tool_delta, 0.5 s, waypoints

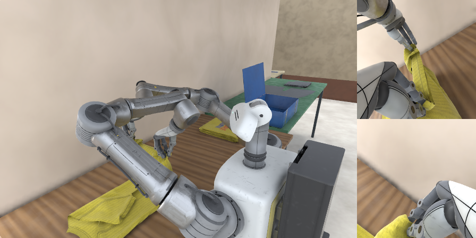R -249 494 1019, 0 100 0, -81 0 58, 2, tips 17 39 135, 26 56 136, 7 57 137, -11 53 132. L -63 496 870, 0 100 1, 88 1 -48, 0, tips 17 -41 135, 26 -53 136, 6 -54 136, -11 -51 131. Base. Camera 741, -1 36 93, 100 2 0

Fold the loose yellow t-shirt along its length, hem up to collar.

R507501499499501498498t505540481i493479490m498486493r500498499 L493500499499499498500t505462481i493521490m499513493r500500500 B500500500
